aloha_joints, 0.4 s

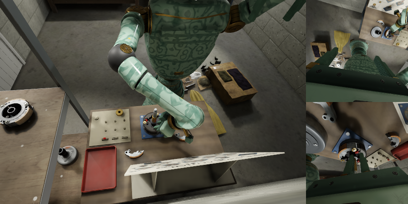R joints 108 18 -114 75 -119 125 -42, 512 -189 928, -30 -37 -88, 77 -63 0, 17. L joints 161 28 -103 86 -92 140 -173, 374 139 1322, 3 -1 -100, 0 -100 1, 110. Torso joints 282. Base. Camera 781 -286 1527, -55 12 -83, 14 99 6
[2.804, 0.488, -1.797, 1.501, -1.611, 2.444, -3.013, 1.00, 1.889, 0.317, -1.988, 1.303, -2.082, 2.187, -0.734, 0.15, 0.282, 0.000, 0.000, 0.000]

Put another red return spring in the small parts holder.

[2.804, 0.488, -1.797, 1.501, -1.611, 2.444, -3.013, 1.00, 1.871, 0.337, -1.980, 1.326, -2.089, 2.161, -0.708, 0.15, 0.282, 0.000, 0.000, 0.000]
